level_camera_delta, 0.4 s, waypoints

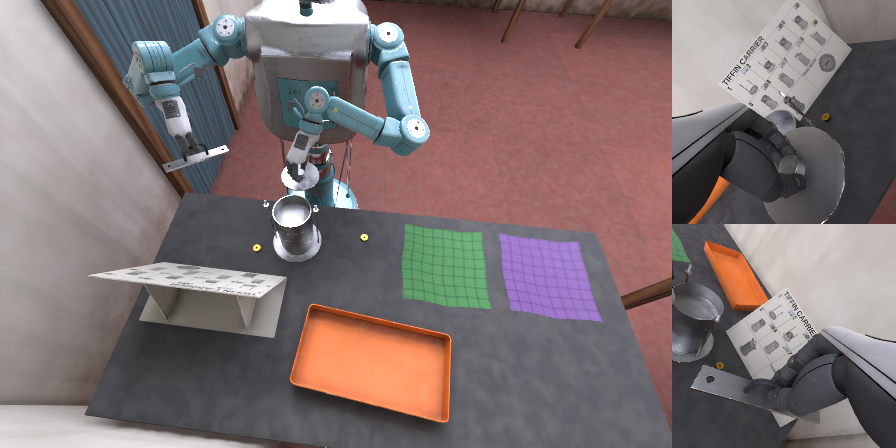R -374 613 600, 0 100 0, 27 0 -96, 0, tips 15 38 124, 22 48 125, 4 46 124. L -102 730 622, -1 100 1, 41 -1 91, 21, tips 15 -26 125, 21 -63 126, 4 -62 125. Base. Camera 965, 1 86 51, 100 -2 0

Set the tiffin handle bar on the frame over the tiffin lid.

R501500500500500500500t503511497i499493497m500498499 L484505434500501501485t501490497i499508497m500503499 B500500501
